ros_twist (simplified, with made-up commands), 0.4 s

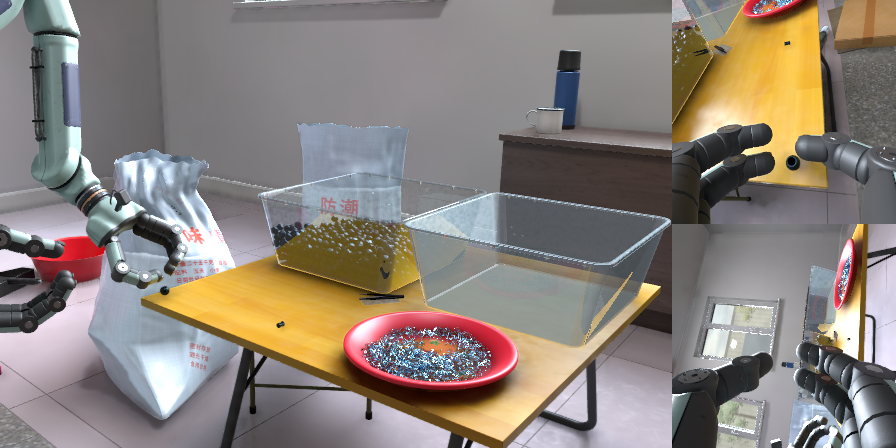R 452 159 161, 73 66 17, 13 11 -98, 23, tips 0 -23 176, 15 22 178, -15 22 178. L 431 485 44, 77 -4 -64, -25 -93 -25, 20, tips 0 22 158, 15 -20 160, -15 -20 160. Camera 1025 -542 442, -25 93 -25, 96 26 1

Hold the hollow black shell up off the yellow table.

right_twist: {linear: {x: 0.000, y: 0.000, z: 0.000}, angular: {x: 0.00, y: 0.00, z: 0.00}}
right_gripper: {position: 0.024}
right_thumb: {thumb_x: 0.000, thumb_y: 0.000, thumb_z: 0.000}
right_index: {index_x: 0.000, index_y: 0.000, index_z: 0.000}
right_middle: {middle_x: 0.000, middle_y: 0.000, middle_z: 0.000}
left_twist: {linear: {x: 0.001, y: -0.002, z: -0.010}, angular: {x: 0.00, y: 0.00, z: 0.01}}
left_gripper: {position: 0.020}
left_thumb: {thumb_x: 0.000, thumb_y: 0.000, thumb_z: 0.000}
left_index: {index_x: 0.000, index_y: 0.000, index_z: 0.000}
left_middle: {middle_x: 0.000, middle_y: 0.000, middle_z: 0.000}
